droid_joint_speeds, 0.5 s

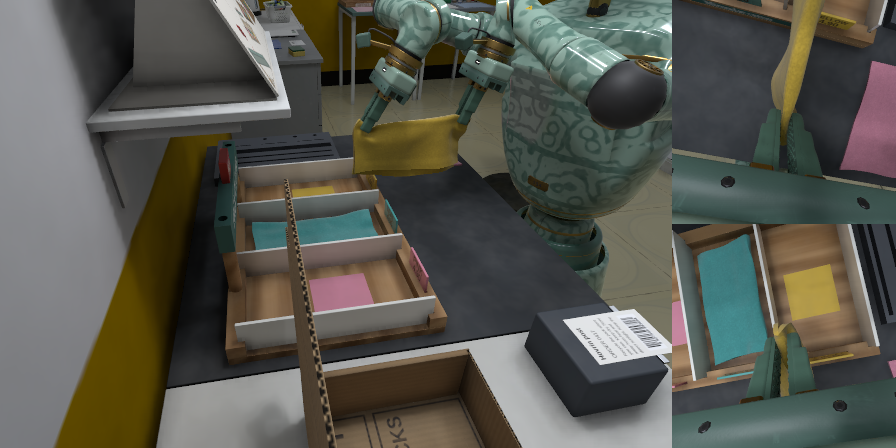R joints 124 24 -96 96 113 -111 126, 617 -117 208, 47 -17 -87, -34 -94 0, 9. L joints 112 6 -73 114 130 -129 132, 424 -46 209, 32 -11 -94, -34 -94 -1, 9. Torso joints 190. Base. Camera 1076 550 522, -41 -71 -57, -86 51 -1

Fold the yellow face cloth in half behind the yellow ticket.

[0.00, 0.00, 0.00, 0.01, 0.00, 0.00, 0.01, 0.95, 0.01, 0.00, 0.00, 0.00, 0.00, 0.00, 0.01, 0.95, 0.000, 0.079, -0.044, 0.003]
